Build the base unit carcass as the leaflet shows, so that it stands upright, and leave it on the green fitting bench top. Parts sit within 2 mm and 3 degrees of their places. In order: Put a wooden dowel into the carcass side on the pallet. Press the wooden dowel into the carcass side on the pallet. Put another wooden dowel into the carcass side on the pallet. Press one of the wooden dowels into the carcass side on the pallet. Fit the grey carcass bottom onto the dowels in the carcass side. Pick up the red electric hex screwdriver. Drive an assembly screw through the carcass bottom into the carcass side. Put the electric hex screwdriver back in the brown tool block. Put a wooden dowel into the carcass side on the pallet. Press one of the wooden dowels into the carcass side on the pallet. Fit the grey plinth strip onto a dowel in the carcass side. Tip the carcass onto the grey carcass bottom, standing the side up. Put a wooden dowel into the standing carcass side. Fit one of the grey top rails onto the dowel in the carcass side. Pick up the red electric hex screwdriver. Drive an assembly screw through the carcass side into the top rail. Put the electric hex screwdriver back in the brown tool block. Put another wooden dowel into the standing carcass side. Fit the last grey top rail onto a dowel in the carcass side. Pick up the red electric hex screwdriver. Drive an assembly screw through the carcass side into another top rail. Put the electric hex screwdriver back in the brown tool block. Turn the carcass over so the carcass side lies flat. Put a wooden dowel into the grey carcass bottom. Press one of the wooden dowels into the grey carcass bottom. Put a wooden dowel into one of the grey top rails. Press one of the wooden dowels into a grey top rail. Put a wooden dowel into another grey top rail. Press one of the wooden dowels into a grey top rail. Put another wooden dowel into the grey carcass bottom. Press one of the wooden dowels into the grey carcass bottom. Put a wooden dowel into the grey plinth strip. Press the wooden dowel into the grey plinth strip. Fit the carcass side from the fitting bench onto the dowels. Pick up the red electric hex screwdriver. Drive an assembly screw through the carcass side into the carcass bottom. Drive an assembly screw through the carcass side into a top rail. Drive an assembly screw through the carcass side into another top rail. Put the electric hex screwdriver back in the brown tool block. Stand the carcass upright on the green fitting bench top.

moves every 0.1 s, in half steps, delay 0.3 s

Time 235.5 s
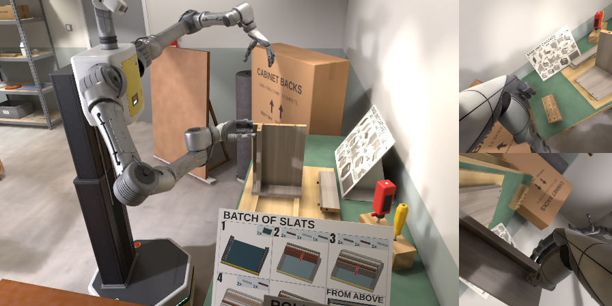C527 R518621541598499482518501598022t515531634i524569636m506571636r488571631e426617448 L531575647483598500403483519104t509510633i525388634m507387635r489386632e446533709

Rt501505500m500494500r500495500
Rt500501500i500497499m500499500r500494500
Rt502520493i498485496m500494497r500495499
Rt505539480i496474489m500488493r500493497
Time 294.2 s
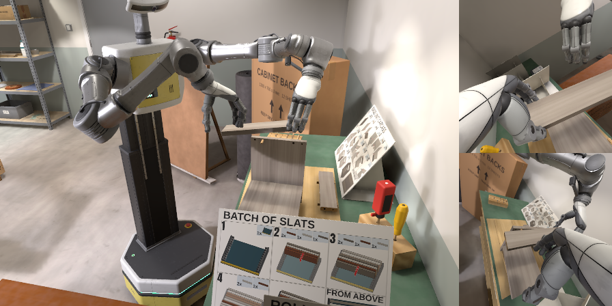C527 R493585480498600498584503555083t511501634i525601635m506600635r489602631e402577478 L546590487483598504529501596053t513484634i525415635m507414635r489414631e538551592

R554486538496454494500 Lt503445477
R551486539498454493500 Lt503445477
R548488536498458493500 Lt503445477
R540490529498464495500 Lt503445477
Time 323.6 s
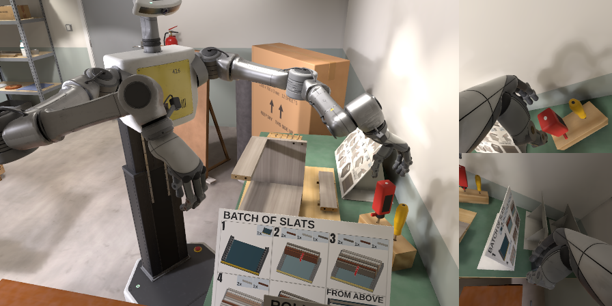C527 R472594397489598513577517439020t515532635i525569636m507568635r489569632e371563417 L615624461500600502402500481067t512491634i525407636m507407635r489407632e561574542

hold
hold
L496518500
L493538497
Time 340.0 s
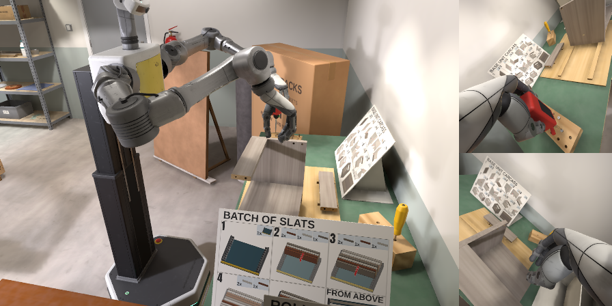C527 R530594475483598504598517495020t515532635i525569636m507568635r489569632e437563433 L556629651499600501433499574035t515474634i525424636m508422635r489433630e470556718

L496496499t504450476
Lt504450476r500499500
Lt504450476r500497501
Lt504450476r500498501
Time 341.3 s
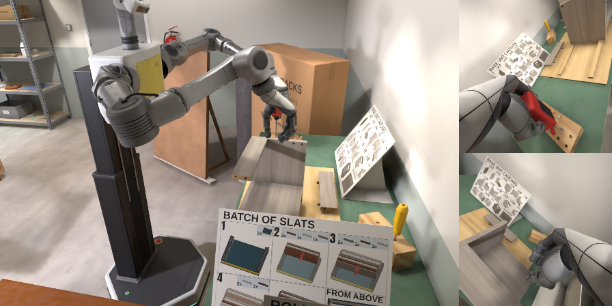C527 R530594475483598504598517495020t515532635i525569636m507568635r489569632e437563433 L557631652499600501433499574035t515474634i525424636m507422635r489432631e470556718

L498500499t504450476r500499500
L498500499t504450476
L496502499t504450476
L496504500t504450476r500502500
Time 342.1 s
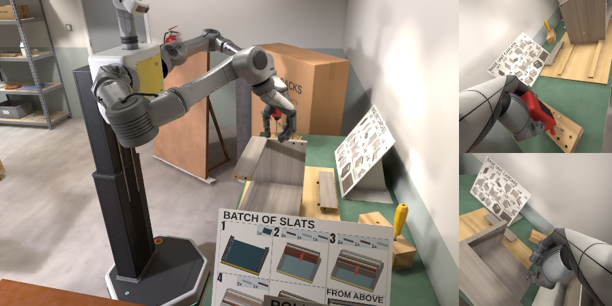C527 R530594475483598504598517495020t515532635i525569636m507568635r489569632e437563433 L557632651499600501433499574035t514474634i525424636m506423635r489434630e470557718

Lt503450476r500498501
Lt503450476r500507498
Lt503450476
Lt503450476r500501500
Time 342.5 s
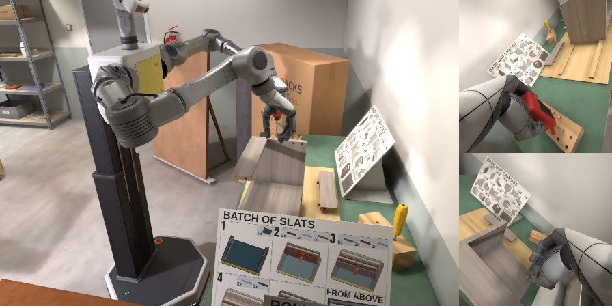C527 R530594474483598504598517495020t515532635i525569636m507568635r489569632e437564433 L557632651499600500433499574035t514474634i525424636m506423635r489431631e470557718

L495504502t503450476i497533487r500493502
L496500500t503450476r500492502
L497494501t503450476i496532488r500496501
L497488501t503450476i493530489r500506498
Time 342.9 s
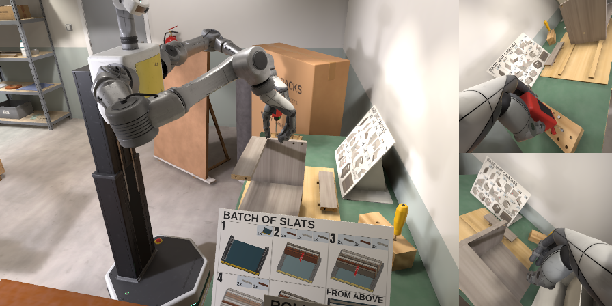C527 R530594475483598504598517495020t515532635i525569636m507568635r489569632e437564433 L557632651499600501433499574035t514475634i526424636m506423635r489434631e470557718

L498482499t503450476r500508497e506490496
L496478499t503450476i494531488r500505498
L494478498t503450476i497533487r500498501
L496486499t503450476
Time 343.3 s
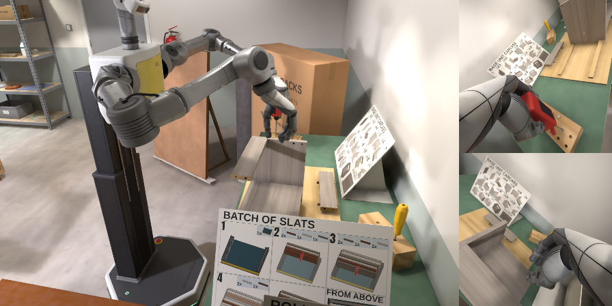C527 R530594475483598504598517495020t515532635i525569636m507568635r489569632e437563433 L557630652498600501433498574035t514474634i525424636m506423635r488435630e470556718

L498492499t503450476
Lt503450476i495531488
Lt503450476r500499500
Lt503450476
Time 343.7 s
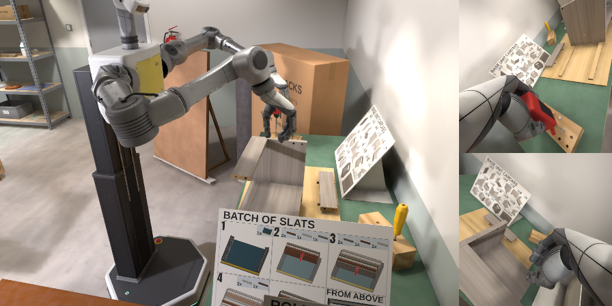C527 R530594475483598504598517495020t515532635i525569636m507568635r489569632e437563433 L557628652499600501433499574035t514475634i528424636m507422635r488433631e470554718

L496498499t504450476
L497504501t504450476r500502499
L499508502t504450476r500503499
L497508501t504450476
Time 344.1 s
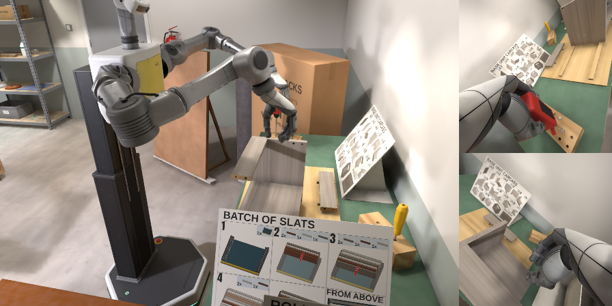C527 R530594475483598504598517495020t515532635i525569636m507568635r489569632e437563433 L557628652499600501433499574035t514475634i529425636m507422635r488432631e470554718

L498506499t504450476
L496504499t504450476i493531488r500498501
Lt505450476
L496498500t505450476r500497501
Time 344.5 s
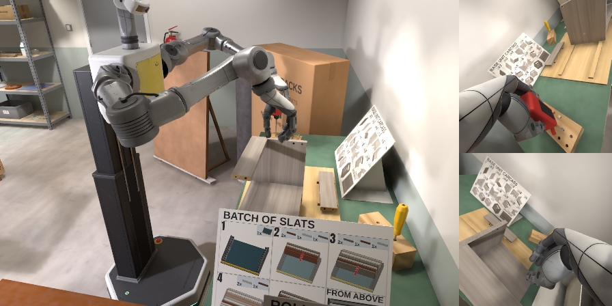C527 R530594475483598504598517495020t515532635i525569636m507568635r489569632e437563433 L557631652499600501433499574035t514475634i529425636m507422635r488435630e470556717

L497500501t505450476
L498500499t505450476r501500500
L496500499t505450476r500502499
L496502499t505450476
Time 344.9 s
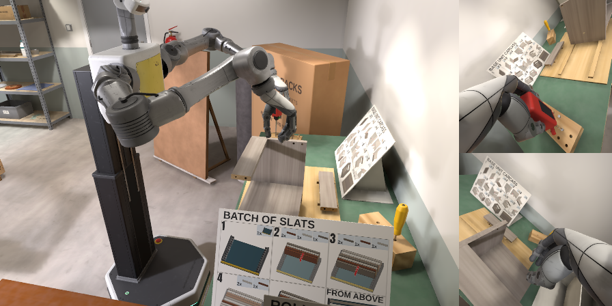C527 R530594475483598504598517495020t515532635i525569636m507568635r489569632e437563433 L557632652499600501433499574035t514475634i529425636m507422635r488432631e470556718

Lt505450476
L498502499t506450476i493532487r500501500
L498504499t506450476m499520492
Lt506450476
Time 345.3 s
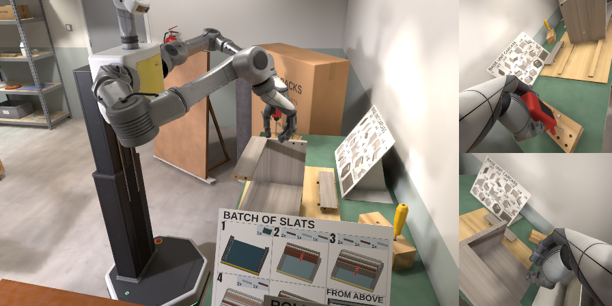C527 R530594475483598504598517495020t515532635i525569636m507568635r489569632e437563433 L557632652499600501433499574035t514475634i529425636m507422635r488434630e470556717

L496506500t506450476r500498501
Lt506450476r500497501
Lt506450476r500497501
Lt506450476r500499500
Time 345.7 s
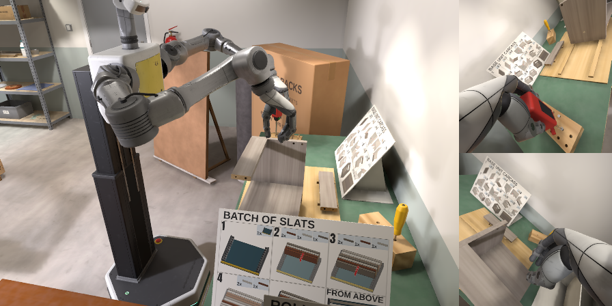C527 R530594475483598504598517495020t515532635i525569636m507568635r489569632e437563433 L557632652499600501433499574035t514475634i528425636m509422635r489434630e471557717

Lt507450476r500502499
Lt507450476
Lt507450476r500503499
Lt507450476
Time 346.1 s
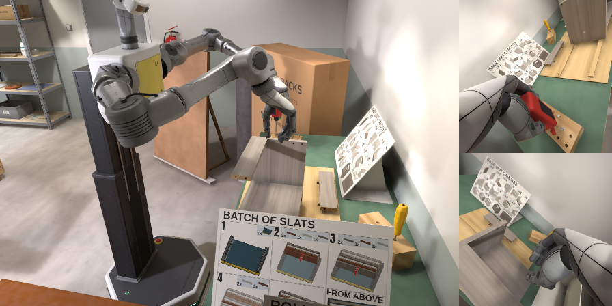C527 R530594475483598504598517495020t515532635i525569636m507568635r489569632e437563433 L557632652499600501433499574035t514475634i529425636m509422635r489432631e471557717

Lt507450476r501500500
Lt507450476r500498501
Lt508450476
Lt508450476
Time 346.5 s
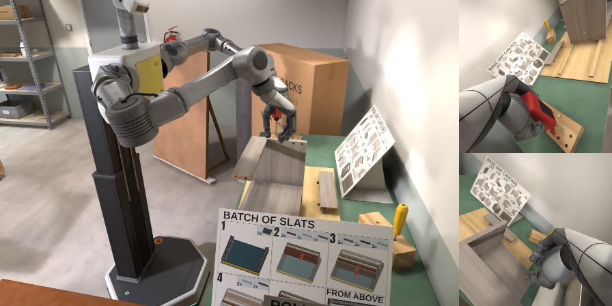C527 R530594475483598504598517495020t515532635i525569636m507568635r489569632e437563433 L557632652499600501433499574035t514475634i529425636m509422635r489435630e471557717

Lt508449476r500499500
Lt508449476r500499500
Lt508449476i493533487
Lt508449475r500502499
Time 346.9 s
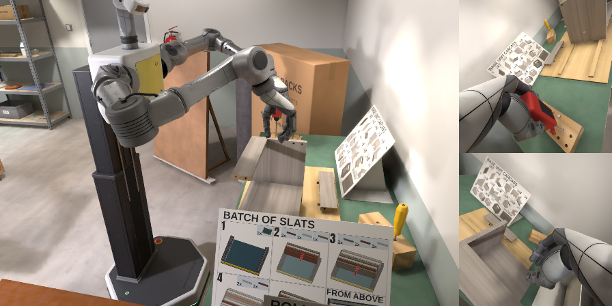C527 R530594475483598504598517495020t515532635i525569636m507568635r489569632e437563433 L557632652499600501433499574035t514475634i529425636m509422635r489433631e471557717

Lt509450475r500503499
Lt509450476
Lt509450476r500501500
Lt509449475r500499501
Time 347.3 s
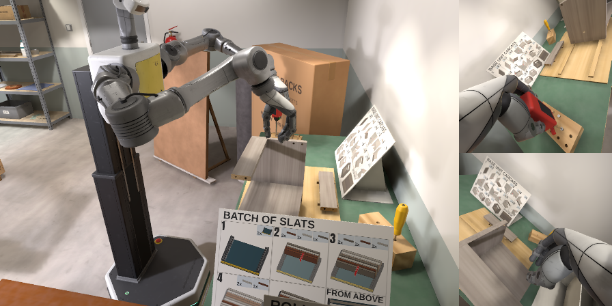C527 R530594475483598504598517495020t515532635i525569636m507568635r489569632e437563433 L557632652499600501433499574035t514475634i524424636m508423635r489433630e471557717

Lt509449475r500498501
Lt509449476r500497501
Lt508450476r500497501
Lt508450476r500499500
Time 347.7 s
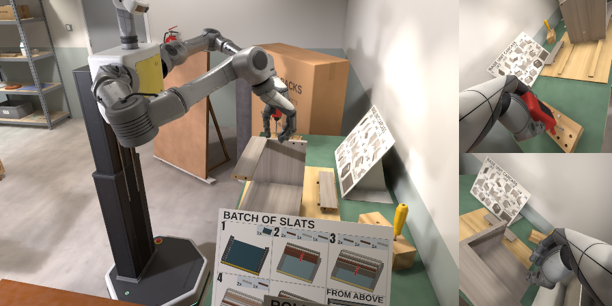C527 R530594475483598504598517495020t515532635i525569636m507568635r489569632e437563433 L557632652499600501433499574035t514475634i524424636m507423635r489433631e471557717

Lt508450476r500501499
Lt508450476i497533487r500502499
Lt508450476r500503499
Lt508450476r500504499
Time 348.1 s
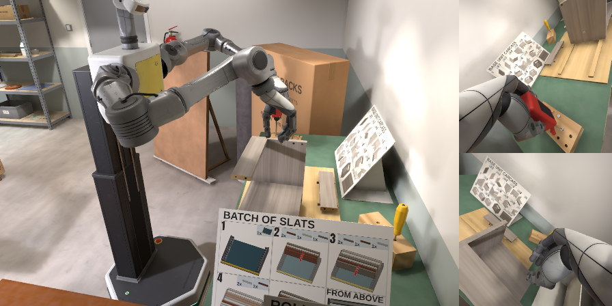C527 R530594475483598504598517495020t515532635i525569636m507568635r489569632e437563433 L557632652499600501433499574035t514475634i524424636m507423635r489432631e471557717

Lt508450476r501501500
Lt508449476r501498500
Lt508449476r501497501
Lt507450476r501499500
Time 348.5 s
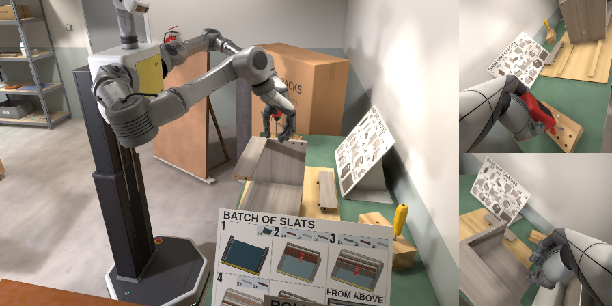C527 R530594475483598504598517495020t515532635i525569636m507568635r489569632e437563433 L557632652499600501433499574035t514475634i519424635m506423634r488434630e471557717

Lt507450476m500519493r501502500
Lt507450476r501501500
Lt507450476i502534487r501499500
Lt506450476r501497501
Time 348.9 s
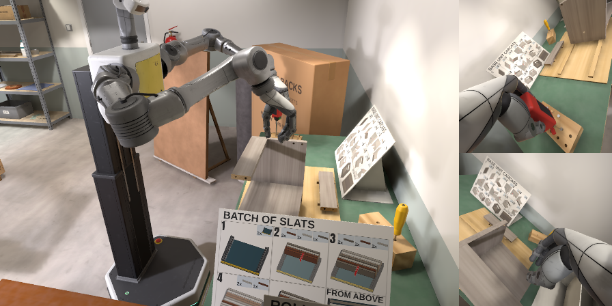C527 R530594475483598504598517495020t515532635i525569636m507568635r489569632e437563433 L557632652499600501433499574035t514475634i519423635m506423634r488433630e471557717

Lt506450476
Lt506450476r501499500
Lt505450476r501498500
Lt505450476
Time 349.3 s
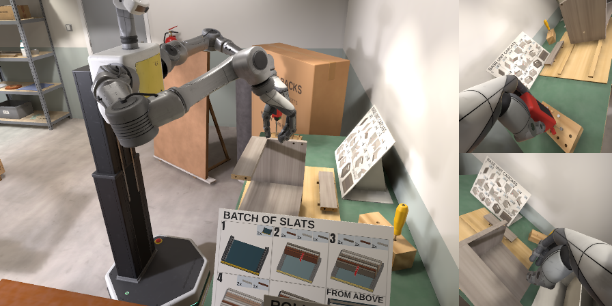C527 R530594475483598504598517495020t515532635i525569636m507568635r489569632e437563433 L557632652499600501433499574035t514475634i518423635m505423634r488433631e471557717

Lt505450476r501500500
Lt505450476r501502500
Lt504450476
Lt504450476r501499500
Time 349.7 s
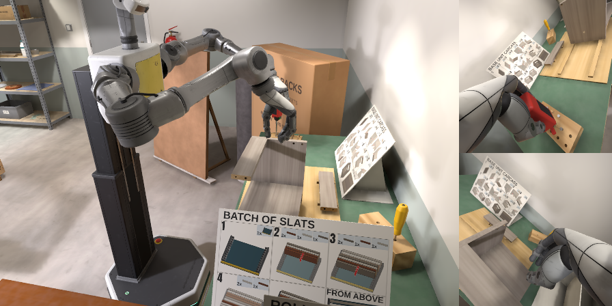C527 R530594475483598504598517495020t515532635i525569636m507568635r489569632e437563433 L557632652499600501433499574035t514475634i518423635m506423634r488433630e471557717

Lt504450476r500496501
Lt504450476i503535487
Lt503450476r501500500
Lt503450476i502534487
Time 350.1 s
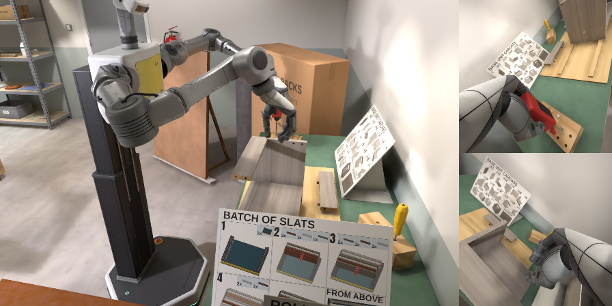C527 R530594475483598504598517495020t515532635i525569636m507568635r489569632e437563433 L557632652499600501433499574035t514475634i518424635m506423634r488433630e471557717

Lt503450476i500533487r500502499
Lt503450476
Lt503450476i499532488
Lt503450476i496530489r501501500
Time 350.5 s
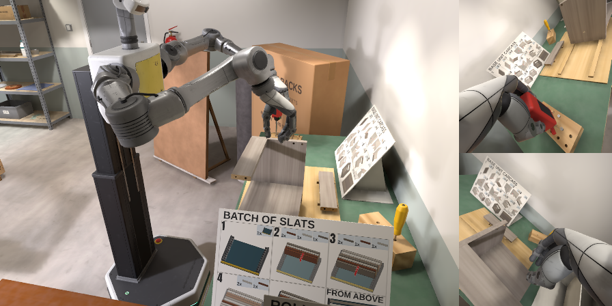C527 R530594475483598504598517495020t515532635i525569636m507568635r489569632e437563433 L557632652499600501433499574035t514475634i523424636m507423634r488433630e471557717

Lt503450476
Lt503450476
Lt503450476r500497501
Lt503450476
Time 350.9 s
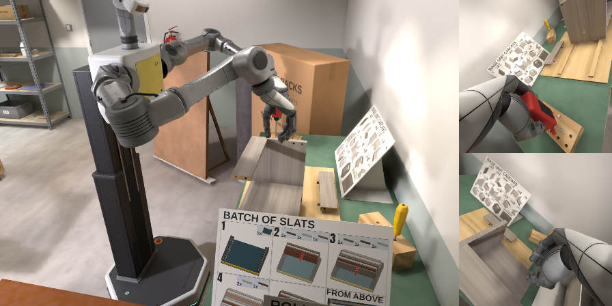C527 R530594475483598504598517495020t515532635i525569636m507568635r489569632e437563433 L557632652499600501433499574035t514475634i526424636m508423635r489435630e471557717

L498504499t503450476
L498502499t503450476r500501500
L497500501t503450476r500503499
L496498500t503450476r500502499
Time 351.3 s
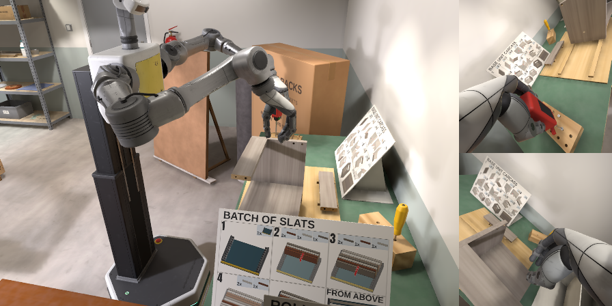C527 R530594475483598504598517495020t515532635i525569636m507568635r489569632e437563433 L557632652499600501433499574035t514475634i525424636m508423635r489432631e471557717

Lt503450476r500499500
Lt503450476
Lt503450476r499500500
Lt503450476r500502500
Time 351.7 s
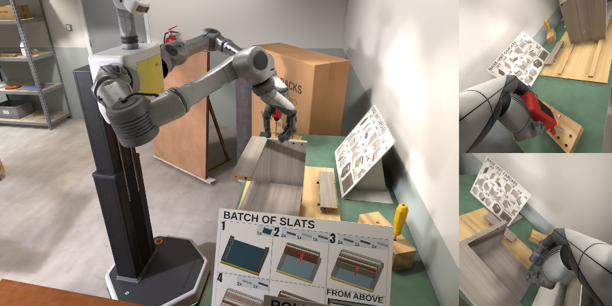C527 R530594475483598504598517495020t515532635i525569636m507568635r489569632e437563433 L557632652499600501433499574035t514475634i525424636m508423635r489434630e471556717

L498498499t503450476
Lt503450476r500499500
Lt503450476r500496501
Lt503450476m498520492
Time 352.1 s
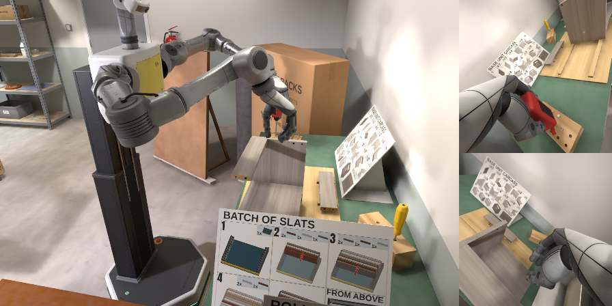C527 R530594475483598504598517495020t515532635i525569636m507568635r489569632e437563433 L557632652499600501433499574035t514475634i525424636m508423635r489434630e471556717

Lt503450476r500501500
Lt503450476r500504499
Lt503450476r500503499
Lt503450476r500498500
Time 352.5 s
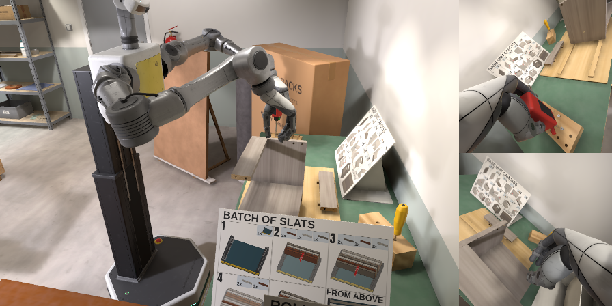C527 R530594475483598504598517495020t515532635i525569636m507568635r489569632e437563433 L557632652499600501433499574035t514475634i525424636m507423635r489431631e471556717

Lt503450476r500496501
Lt503450476r500498500
Lt503450476r500504499
L497496501t504450476r500506498
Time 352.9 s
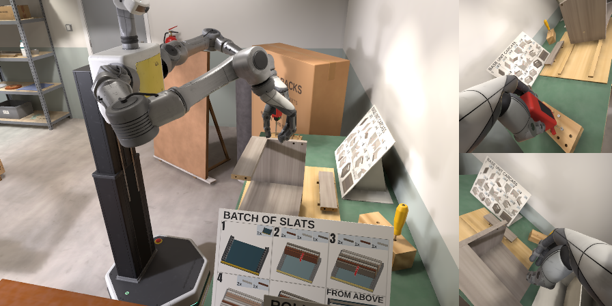C527 R530594475483598504598517495020t515532635i525569636m507568635r489569632e437563433 L557632652499600501433499574035t514475634i525424636m507423635r489432631e471556717

L497494501t504450476
L498492499t504450476r500497501
Lt504450476r500494502
L496490499t504450476r500495502
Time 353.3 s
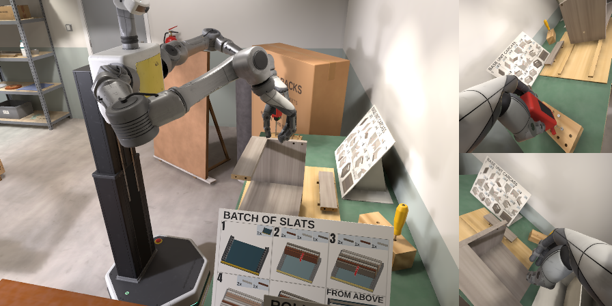C527 R530594475483598504598517495020t515532635i525569636m507568635r489569632e437563433 L557632652499600501433498574035t514475634i525424636m507423635r489436629e470556717

L496488499t504450476r500501500
L496486499t504450476r500504499
L496486499t504450476r500502499
L498484499t504450476r500498500
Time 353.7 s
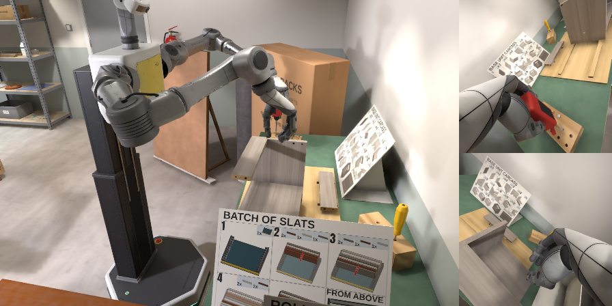C527 R530594475483598504598517495020t515532635i525569636m507568635r489569632e437563433 L557631652499600501433499574035t514475634i525424636m507423635r489431631e470556718

L498484499t504450476r500496501
L496484499t504450476r500501500
Lt504450476r500505499
Lt504450476r500504499
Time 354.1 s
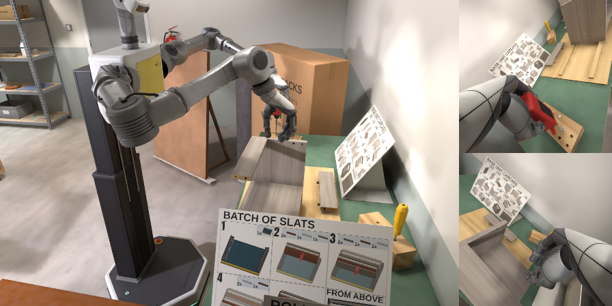C527 R530594475483598504598517495020t515532635i525569636m507568635r489569632e437563433 L557629652499600501433499574035t514475634i525424636m507423635r489432631e470555718

Lt504450476r500497501
Lt504450476r500494501
L498494499t504450476r500495501
R496496499t500497500i500503500m500504500r500504500 L498476499t504450476r500502499
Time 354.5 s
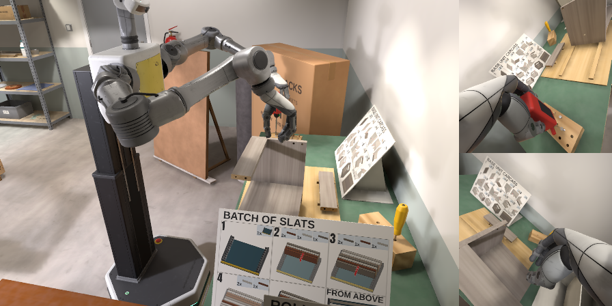C527 R530594475483598504598517495020t515532635i525569636m507568635r489569632e437563433 L557628652499600501433499574035t514475634i525424636m507423635r489435630e470554718

R496492499t499494500i500507500m500507500r500507500 L497454497t504450476r500507498
R496492499t499491500i500510500m500510500r500510500 L496444488t504450476
Rt498489499i500511500m500511500r500511500 L499444476t504450476r500501500
Rt498489499i500511500m500511500r500511500 L504450452t504450476r500494502
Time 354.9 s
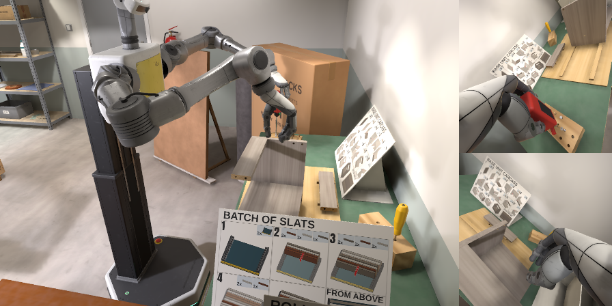C527 R530593475483598504598517495026t515530635i525572636m507572635r489572632e437563433 L557623652499600501433499574035t514475634i525424636m507423635r489433630e469553718

Rt498489499i500511499m500511500r500511500 L506456429t504450476
Rt498489500i500511500m500511500r500511500 L506466434t504450476r500496501
Rt498489500i500511500m500511500r500511500 L504474452t504450476r500503499
Rt498489500i500510500m500511500r500511500 L499484474t504450476r500506498
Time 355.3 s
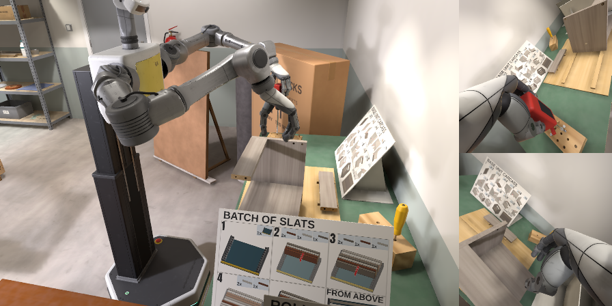C527 R530593475483598504598517495053t513517634i525586636m507586635r489586632e437563433 L558613642499600501433499574035t514475634i525424636m507423635r489431631e473552715

Lt504450476
Lt504450476r500499500
Lt504450476r500495502
Ri500501500 Lt504450476
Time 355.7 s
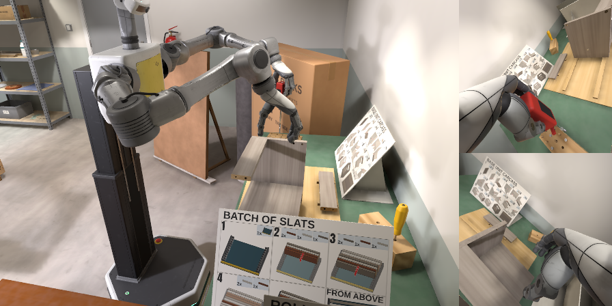C527 R530593475483598504598517495079t511504634i525598636m507599635r489599632e437563433 L559610636499600501433498574035t514475634i525424636m507423635r489436630e477553713

Lt504450476r500501500
Lt504450476r500501499
R496498499 L496496499t504450476
R496498499 L496496499t504450476
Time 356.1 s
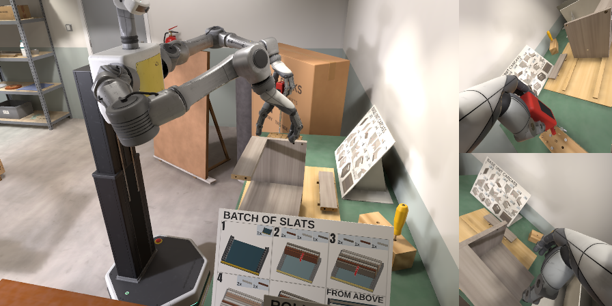C527 R530593475483598504598517495082t511502634i525600635m507600635r489600632e437563433 L559610636499600501433499574035t514475634i525424636m507423635r489431631e477553713

Lt504450476r500503499
Lt504450476r500504499
Lt504450476
Lt504450476r500498501 B498500500
Lt504450476r500495502 B489499501
Lt504450476r500494502 B474497501
